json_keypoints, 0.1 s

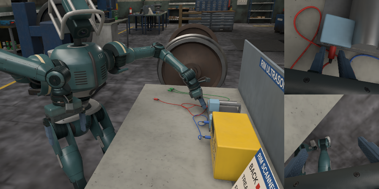R 388 -284 203, 0 0 -100, 0 -100 0, 110. L 432 549 40, 39 27 -88, 55 -84 -2, 27. Base. Camera 1073 -591 633, -66 65 -38, 71 71 -2
{"right": {"points": [387.7, -283.9, 322.7, 387.8, -218.9, 202.7, 387.7, -348.9, 202.7]}, "left": {"points": [384.9, 516.0, 145.5, 444.9, 529.2, 39.8, 418.9, 568.8, 40.6]}, "base": [0.0, 0.0, 0.000]}

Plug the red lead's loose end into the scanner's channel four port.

{"right": {"points": [387.8, -283.9, 322.7, 387.9, -218.8, 202.7, 387.9, -348.8, 202.7]}, "left": {"points": [379.8, 512.9, 150.1, 439.8, 526.1, 44.3, 413.8, 565.7, 45.1]}}
